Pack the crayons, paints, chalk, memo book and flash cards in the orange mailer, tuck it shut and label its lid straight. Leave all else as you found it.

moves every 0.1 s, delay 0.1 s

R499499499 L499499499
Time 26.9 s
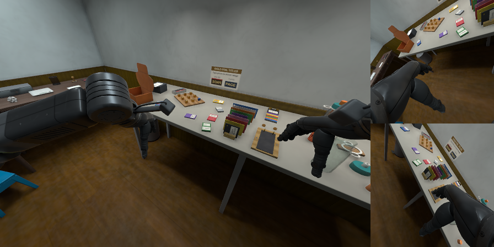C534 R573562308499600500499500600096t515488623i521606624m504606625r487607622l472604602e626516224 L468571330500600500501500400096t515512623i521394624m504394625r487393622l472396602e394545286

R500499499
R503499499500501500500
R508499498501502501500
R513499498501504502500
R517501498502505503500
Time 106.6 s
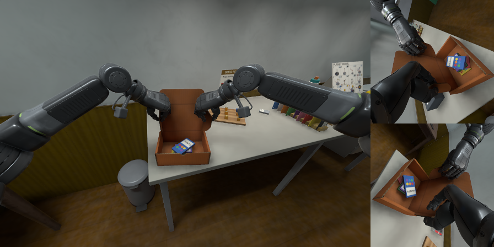C534 R518568359504591542400500510016t515518624i521545624m504553624r487547622l472569609e598535289 L475568359494591542401500487000t516469623i520455624m504453624r487453622l473430609e400550289

Rt500511498i500498499r501498499 Lt502486496i500508497
Rt500510498i500498499m500496499l500499500 Lt502485496
Ri500497499m500498500r501496498l501498500 Lm500503499
R500498499t500509498i500501500m500496500r500498499 Li499506497
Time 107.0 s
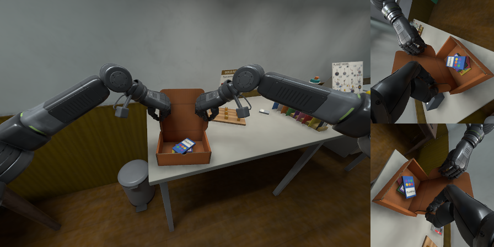C534 R518568359504591542401500510002t516526623i520540622m504547623r488548622l472568609e598535289 L475568359494591542401500486000t516469623i520456623m505455624r487453622l473430609e400550290

hold
R499497499t500509498i499499499
Rt500510498i499497499r501497499l500499500
Rt500512497i499496498
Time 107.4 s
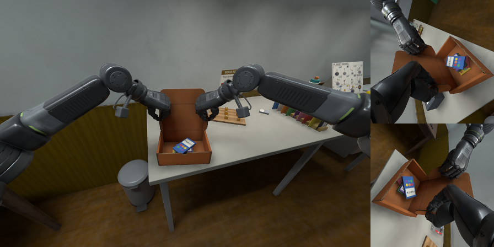C534 R518568359504591542401500510001t516528623i520542622m504545624r487548622l472566610e597535289 L475568359494591542401500486000t515469624i519456623m505454624r487453622l473430609e400550290

Rt500513497i500494498m501497499
Rl500498499
R499500497502501500500m501496498 L501500497502498500500
R497501494505502500500t500514496i497496498 L502501494505495500500
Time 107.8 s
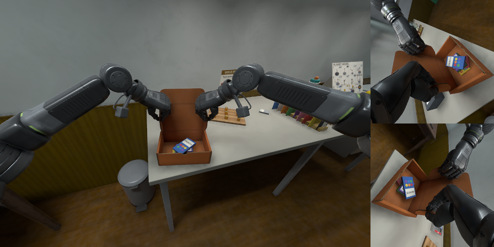C534 R518567359504591542401500510000t516528624i523541622m504545624r488547622l472564609e598535288 L475568359494591542401500486000t515468624i519455624m505454625r487453622l473430609e400550289

R494502491507502501500t500511497i497498498m500498498r500498499 L503502492507493500500
R493502490508502501500t500509498i498498499m500498499r500499499 L504503491508492500500t503485495i500508496r501502499
R494505488510503501500t500508498 L504506489510493500500
R496510484515503502500i500496498 L503510485515495499500
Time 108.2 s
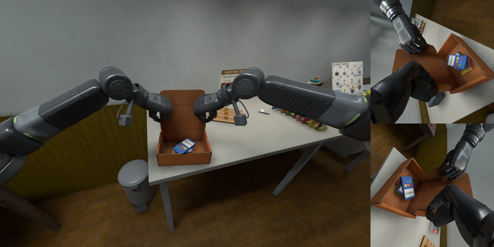C534 R516568357505587549401498512000t516529623i520543622m504544624r488546621l472564609e600535287 L476568357491587548402501479000t515468624i519455623m505454625r487452622l474430609e397550288

R498515480519501502500m500499499 L502514480519498499500
R500518479520499502500t500510498i499495498m500499499 L501518479520501500500t504485495r500501499l497500500
R502521481520497501500t501512497i499494498 L500521481520502501500
R503522483520496500500t501513497i499493497m500498499r500499500 L499522483519503502500
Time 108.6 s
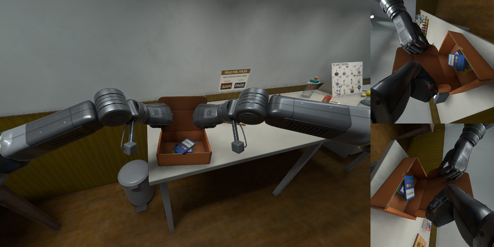C534 R515573352504574567401493513000t516529624i520542623m504544624r488546621l472564609e607537283 L477572351489573567403507476000t515468623i518455623m505454625r488453622l475431609e390555283

R504523485520496499500 L498522486519504503500t505485495i501509496m500504498r500499500l496500501
R504522488519496498500t502513496 L497522488518504504500
R504520491517495497500e511528492 L496520491515504505500e489518486
R505516494513494495500e509517492 L495516493511505506500t506485495i502510495r500501499l495501500
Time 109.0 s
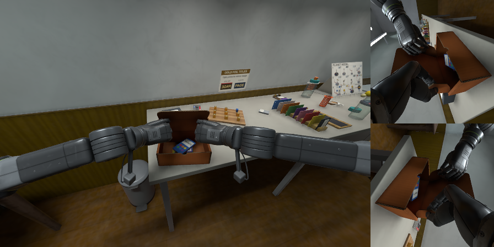C534 R516580347500553585401491506000t515529624i520542622m504543623r488545621l472564609e614549279 L476579346491552585402509484000t515468623i518455624m504454625r488453621l474431609e384564277

R505510496508494495500 L495510496506505505500
Rt502510498i500495498m500499500 L497506498502503503500
Rt501508498i500496498m500500501r500501500
Rm500499500 Lt506485495r500499500l496501500
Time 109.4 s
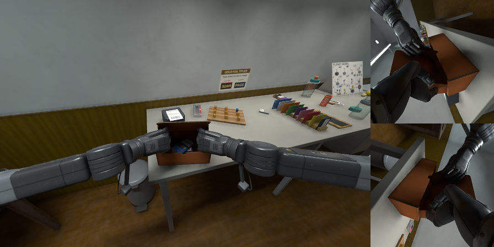C534 R518584345496542591400496497000t516529624i520542622m504544624r488545621l472564609e617553276 L475583344494542591400504492000t515468623i518455623m504454625r488453620l473432609e381567273

Rm500500499
Rt502509498i500497499m500499499
hold
Rt501505499i500499499
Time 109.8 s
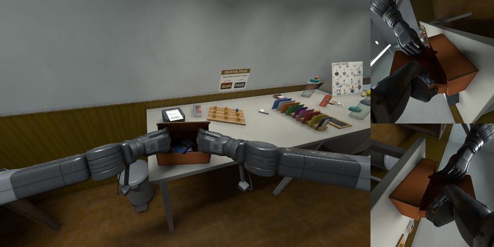C534 R518584345496542590400496498000t515528624i520541622m504544624r488546621l472564609e617553276 L475583344494542591400503492000t515468623i518455623m504454624r488452620l472432609e381566273

Rt500499500i500499500m500499500
Ri499500500m500501500r500501500l500501500
Rt500498500i500501500m500502500r500502500l500502500 Lt507485495i501511495
Rt500498500i500502501m500503500r500503500l500503500
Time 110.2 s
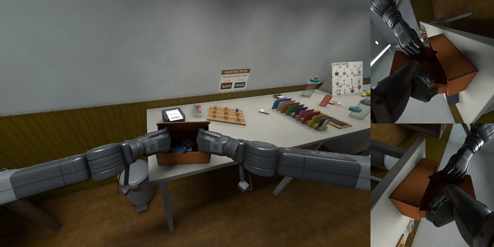C534 R518584345496542590400496498002t515526624i520543623m504544624r488546621l472564609e617553276 L475583344494542591400503492000t515468623i518455623m504454624r488452620l472432609e381566273

Rt500498500i500503501m500503500r500504500l500504500 Li500510495l495501501
Rt500495500i500515503m500511501r500508500l500506500 Lt507484495i498506498
R500499499t500497500i500517503m500513500r500512501l500504500 Li497503499l495502500
Ri501516501m500513501r500509500l501501500 Ll495503500
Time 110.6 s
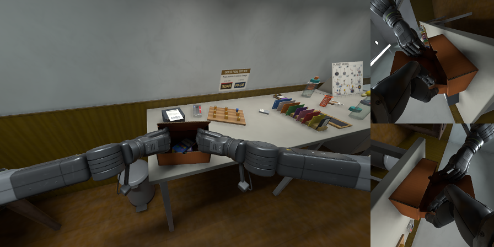C534 R518584345496543590400496498009t515523624i519546624m504549624r488551621l472569609e617553276 L475583344494542591400503492000t515469624i523457623m504455624r488452620l473432610e381566273

Rt500502500m500508501r500509501l501497500 Li498507497l496503500
R500497495t500504500l500496501 Li498510496l497502500
R501494487i501502500l500496501
R506491479m500501500l500497500 Ll498502500
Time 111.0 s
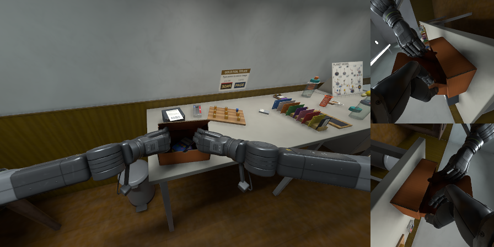C534 R518584345496543590400496498024t515523624i520562625m504562625r488562622l472568609e617553276 L475583344494542590400503492000t516468623i521455624m504454625r488452620l472434610e381566273

R515490474499500499500t500503500 Li500511495
R530492477497500499500t500502500
R545496485494500499500t500503500
R552495493492502501500t500504500 Li498508496l498501500
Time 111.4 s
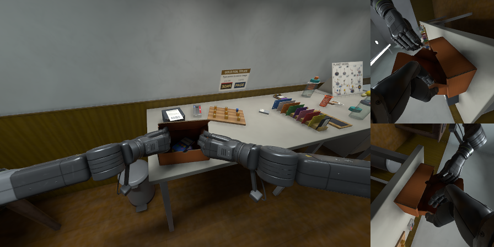C534 R524581336496544590400497498021t515526624i521563625m504563625r488563622l472565609e623551268 L475583344494542590400504492000t516468624i522456624m504454625r488452620l472435610e381566273

R548488498490505504500t500504500 Li497506497
R533479500489508507500
R516472502488510509500e503487490
R504468502488512511500e496484500 Lt507483494i500509496l499501500
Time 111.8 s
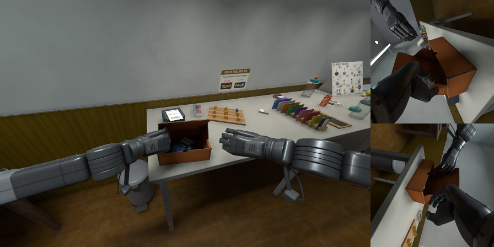C534 R542578335499554584400492504017t515530624i521563625m504563625r488563622l472565609e631547252 L475583344494542590400504492000t516469624i520456623m504455624r488452620l472436610e381566273

R499467503488513511500
R498468503488514511500
R497466503489513511500
R496467502489513511500
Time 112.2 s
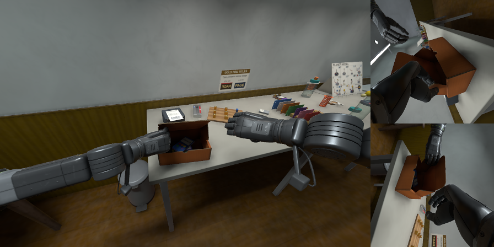C534 R543565336504569572406478526017t515531624i521563625m504563625r488563622l472565609e629540254 L475583344494542590400504491000t516469624i518456623m504455624r488452620l472437610e381567273

R494470502489513511500 Lt506484495i501510496
R491473502489513511500
R488476501489513510500
R485479500489513510500 Lt506483494i498507496
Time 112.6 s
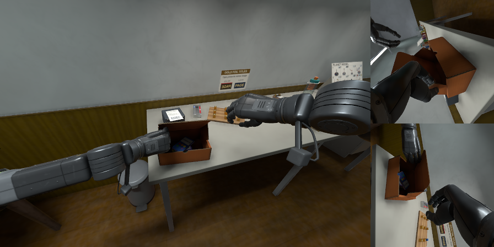C534 R541555336504579561414471543017t515531624i521563625m504563625r488563622l472565609e626536257 L475583344494542590400504491000t516469624i521456623m504455624r488452620l472436610e381567273

R482483499489513511500
R479486499489513511500e483480515
R477490498489513511500e481479515 Lt506484495i500511495l499500500
R474493498489513511500
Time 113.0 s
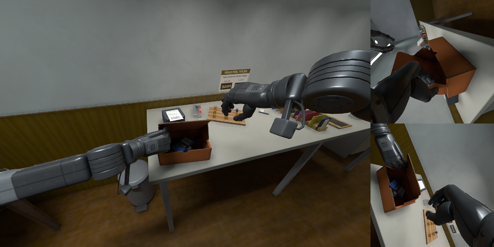C534 R535549336502588548428468562017t515531624i521563625m504563625r488563622l472565609e620528263 L475583344494542590400504491000t516468623i518455623m504454625r488452621l472437610e381567273

R472496497489513511500
R470498497489513511500
R470499497489513511500 Li499509496
R470499497489513511500
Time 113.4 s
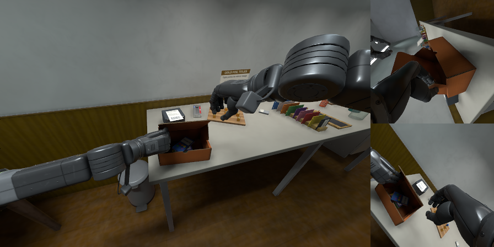C534 R522548335495595532447470580017t515531624i521563625m504563625r488563622l472565609e610521272 L475583344494542590400504491000t516468623i521455624m504454625r488452621l472436610e381567273

R470498496489513511500e475486515
R470498496489513511500e474485513
R470499496489513511500
R470503497490513511500
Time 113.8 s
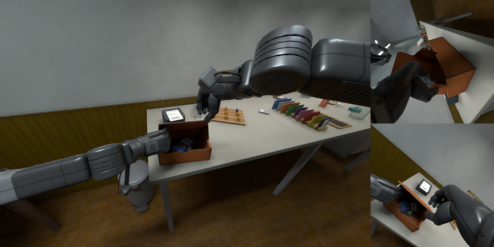C534 R510547333485597519467477591017t515531624i521563625m504563625r488563622l472565609e600515277 L475583344494542590400504491000t516468623i521455624m504454625r488452621l472436610e381567273

R470510498490512510500 Ll500499500
R475517499492509507500
R483520500496504504500
R492517500
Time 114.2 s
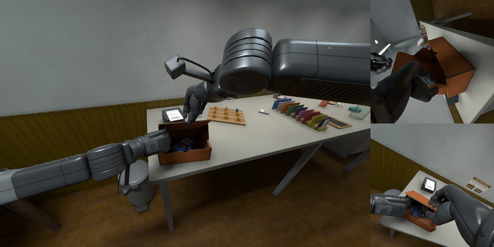C534 R500551332476597511482485597017t515531624i521563625m504563625r488563622l472565609e593514282 L475583344494542590400504491000t516468623i521455624m504454625r488452621l473436609e381567273

hold
R500502498500500500500
hold
R500500499
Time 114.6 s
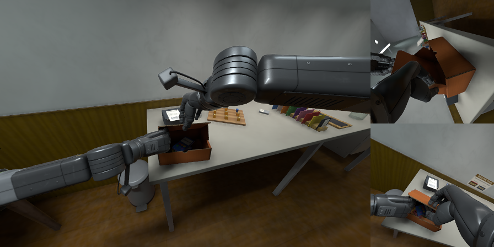C534 R498555332475596510483485597017t515531624i521563625m504563625r488563622l472565609e592516283 L475583344494543590400504491000t517468623i521455624m504454625r488452621l473436609e381567273

Rm500499500 Lt505488497i499507497m500503499l500499500
Lt502496499i500502499m500501499
Lt500501500i500499500m500499500r500499500
Lt500501500r500498500l500499500
Lt500501500i500498501m500498500r500497500l500498500
Rm500499500 Lt500502499i500496501m500497500r500497500l500497500
Lt500505500i500493501m500492500r500492501l500496500
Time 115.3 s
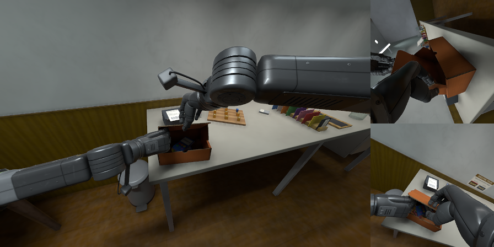C534 R498555332475596510483485597017t515531624i521563625m504563625r488563622l472565609e591516283 L475583344494543590400504491003t516471624i521455624m504452625r488450620l473434609e381567273

Lt500510500i500478500m500481501r499489501l499491500
Lt499514501i501467498m500478501r499484501l500490501
Lt499516501i500471499m500478501r499483501l499481500
Lm500485500r499482500l499483499
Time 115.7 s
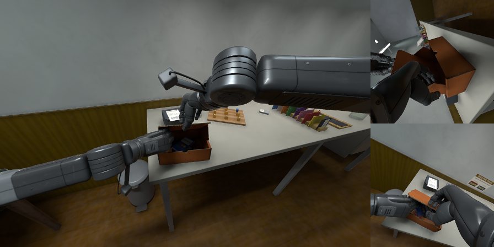C534 R498555332475596510483485597017t515531624i521563625m504563625r488563622l472565609e592516283 L475583344494543590400504491043t515485624i522426624m504429626r487433622l473421611e381567273

Lt500505500i499495502r500488500l500486497
Lt500500499r501493500l500490496
Rm500498500 Lt500497500r501497500l500491496
L501498498t500496500l500503501
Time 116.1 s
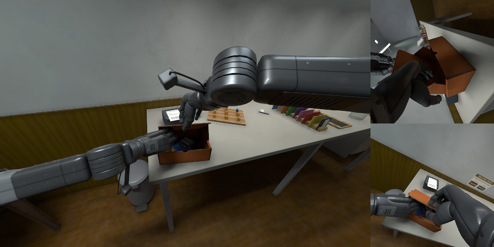C534 R498556332475596510483485597017t515531624i521563625m504563625r488563622l472565609e592516283 L475583344494543590400504491054t515489624i521420626m504421625r487421622l473408608e381567273

L501496491l499506501
L501493483l499505501
L494490474l499504500
L484489471498500500500l500507500
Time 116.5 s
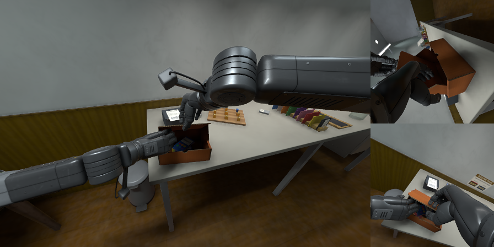C534 R498556332475596510483486597016t515531624i521563625m504562626r488563622l472565609e592516283 L475582340494543590400504491051t515486624i521421626m504421625r488420622l473415610e381566272

Rm500500499 L467493475496500500500l499503499
R501500499 L454498483494500499500
R503505500501496500500 L448502497492501499500
R504510500503493499500e510507499 L452502511490502498500
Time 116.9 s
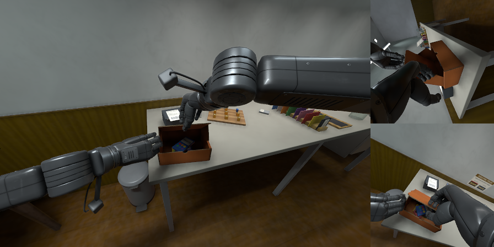C534 R498556332475596510481485597016t515531624i521563625m504562625r488563622l472565609e593517284 L459581332495549587400504492050t515486624i521421626m504421625r488420622l472419610e369561254

R505514497503493499500e510508499 L467500533490503496500
R505514492503496499500m500500501e508505498 L483500548490505495500
R503515489503498500500e506505499 L496502557490506495500
R503514489504499500500m500500501 L500502559490506495500
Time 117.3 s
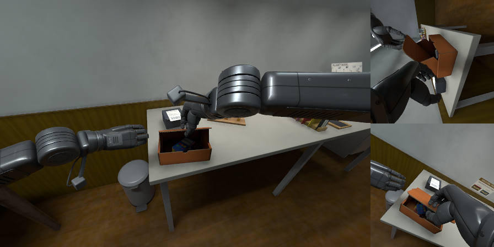C534 R499561331476596512475482595017t515531624i521563625m504563625r488563622l472565609e595519283 L450582345501559580400508496050t515486624i521421626m504421625r488420622l472419610e368558253

R502515489504499499500 L502502558490505495500
R502515489504499499500 L505503557491505495500
R502516489503498499500 L511504556491505495500e539510549
R502516490503498499500m501500500 L519506552492505495500e544508548
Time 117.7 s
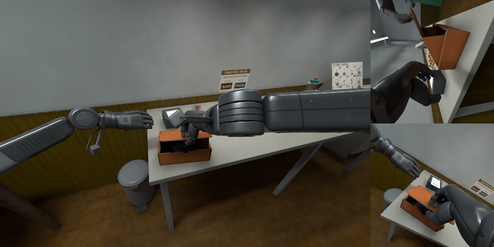C534 R500567327476596517473477593017t515531624i521563625m504563626r488563622l472565609e597520283 L451584368512569571401515501050t515486624i521421626m504421625r488420622l472419610e378560270

R502516491503499499500 L532506540494504496500e545505543
R501516492504499499500 L544508528496503498500e543504535
R501516492504499499500m500501500 L553508514498501499500e536502526
R501517492503499499500 L556509503e529500519
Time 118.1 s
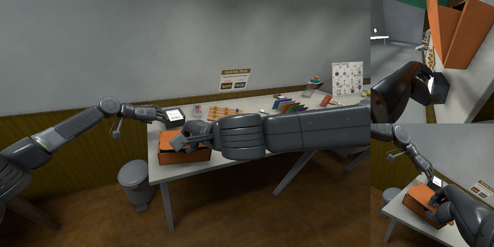C534 R500574324477595521471473592017t515531624i521563625m505563625r488563622l472565609e597523284 L465587382519574564402520506050t515486624i521421626m504421625r488420622l472419610e395562286

R501517493503499499500m499501500 L552509494e521499513
R501517494504499498500m499500500 L546510490e516499509
R500517495504499498500 L531511486
R500516496 L519510485
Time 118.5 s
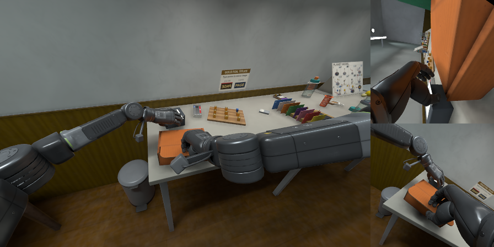C534 R500581322479594526469468590017t515531624i521563625m504564625r488563622l472565609e596527286 L485592380519575564402520505050t515486624i521421626m504421625r488420622l472419610e404561292

R500510497502500499500 L507506489
Rm500499500
L500499498
hold
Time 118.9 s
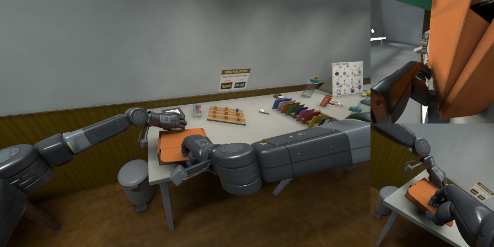C534 R500584321480594528469467589017t515531624i521563625m504563625r488563622l472565609e596529287 L487594377519574564402520505050t515486624i521421626m504421625r488420622l472419610e403561292

hold
R500507498504500500500 L501499498
R500513496509500500500 L501499498500501500500
R501518494511500500500m500499500e493517510 L501499498
R501517494512500500500e492516510 L501499498i501500500
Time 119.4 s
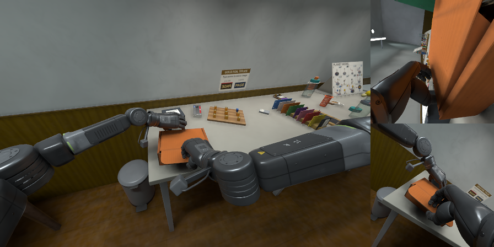C535 R501587321480591536469459586017t515531624i521563625m504563625r488563622l472565609e594532290 L487594377519574564402520506050t515486624i520421626m504421625r488420622l472419610e403562292

R500515496513500500500e492519511 L501499498
R499512499515500501500e491520511
R500512500515500501500
R500513501516500501500
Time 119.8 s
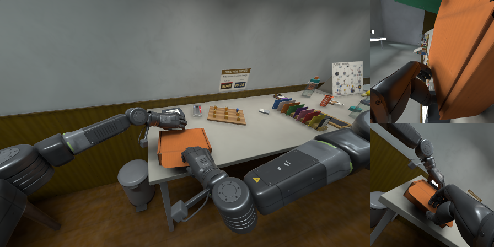C534 R500592321479584551469445578016t515531624i521563625m504562625r488563622l472565609e592538293 L488594377519574564402521506050t515486624i521421626m504421625r488420622l472419610e403562292

R500513502515500500500
R500515503515501500500m500501501e487522510
R500514505515501501500e488523508 Li500500499
R499513506516500501500e492531505
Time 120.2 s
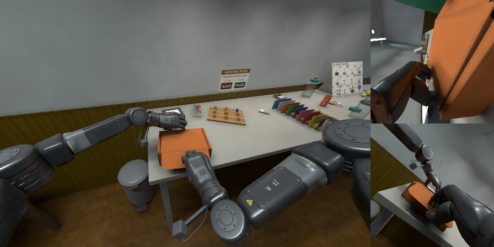C534 R500596322479571568470430564016t515531624i521563625m504561624r488563622l472565609e587546297 L488594377519574564402521506050t515486624i521421626m504421625r488420622l472419610e404562292

R500513507516500501500m500502501e498536502
R500513507516501501500m500503502e500538501 L501499498
R500513508516501501500e501538498
R500511508515501501500e503536496 Li501498501
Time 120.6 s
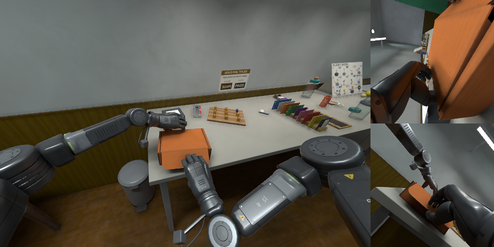C534 R500600325478554581472417547016t515531624i521563625m504561624r488563622l472565609e585559298 L488594378519574564402521505050t515486624i520422625m504421625r488420622l472419610e404562292

R500503509512500500500m500503502e507526494 L501499498497501500500
R500494509508500500500m500503502e510518493 L501500498494501500500
R501485509505500500500m500504503e512509493 L501500498491501499500i502499500
R501480508503501500500m500505503 L501500497489501499500
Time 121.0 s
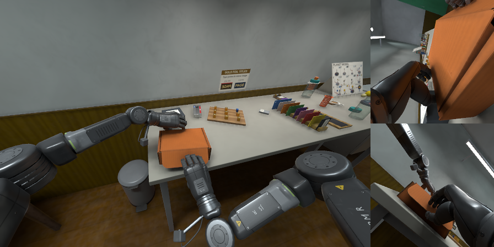C534 R499599327477541588472410535018t516529624i521563625m504562625r488563622l472565609e587570296 L487594378520577560402521504050t515486624i520420626m504421625r488420622l472419610e405562293

R500476508503500500500t499503500 L502501496488501499500
R500474511503500500500t499504500 L502500496490501499500i503499500
R500475513t498505500 L502500496494501500500
R500476514501501499500e502482501 L502500496497501500500
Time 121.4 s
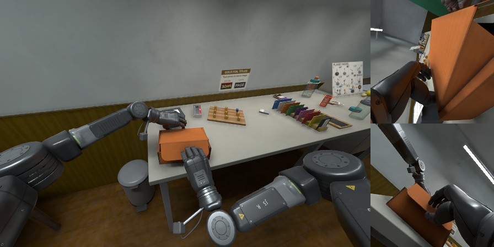C534 R499590329477538590473409531019t516528625i521563625m504563626r488563622l472565609e590568295 L487595377521585549403524501050t515486624i520421625m504421625r488420622l472419610e408561294

R499478514499501499500t498505499e501481501 Li503499500
R499480514499502499500m499502501e501481502
R499487513499502498500e499488501
R500495512500503497500t499503499
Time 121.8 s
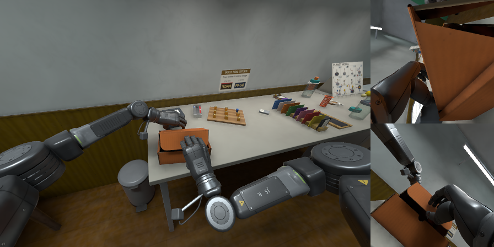C534 R499583334478538590473409532017t514531625i521563625m504565626r488563622l472565609e590562296 L488595377521585547403524500050t515486624i521421625m504421625r488420622l472419610e409561295

hold
Rt501500500m500502501 Li502499500
R501499503t501498500m500502501
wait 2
R500499504495502497500t500499500m500502501 L501500497504501501500
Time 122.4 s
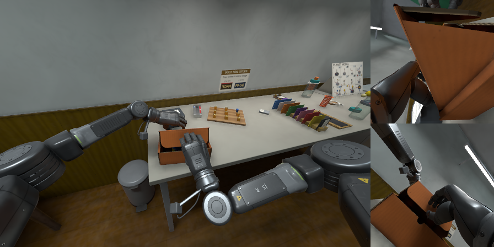C534 R499582336481538590471410532015t515532624i521563625m504563625r488563622l472565609e590560296 L488595377521585547403524500050t515486624i521421625m504421625r488420622l472419610e409561295

R500497505492504496500 L501499498508501502500
R500495506489505495500 L501499499510502502500
R500495506489505495500 L502499499511502502500
R500497505490505496500m500503502 L502499499511503503500
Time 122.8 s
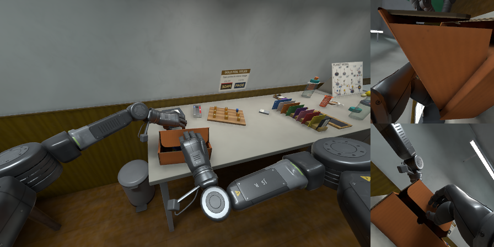C534 R499581337487548587469415543016t515531624i521562625m504562625r488563622l472565609e588557297 L488594378521581555403523503050t515486624i522420625m504421625r488420622l472419610e406562294

R500500503491505496500m500504502 L501498499511504504500i501499501
R500501503491505496500e492491503 L501498499510504505500
R500502502491504496500 L501498499510504505500i500499500
R500503501493504497500 L501498499510505506500e498497499
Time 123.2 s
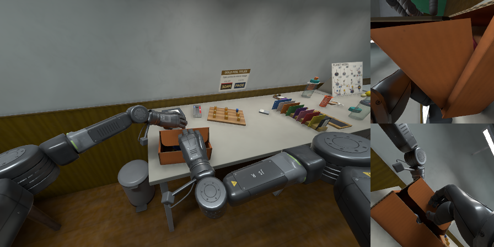C534 R498582338495558581467422554016t515531624i521562625m504563625r488563622l472565609e585554298 L488593379519573565402517510051t515486624i522420626m504421625r488420622l472419610e405563293

R501505500495503498500 L501498499511506506500
R501505500496503499500 L502497499511506507500i501500500
R501506500495502499500 L502497499512505507500
R501506500495503498500 L501497498515504506500
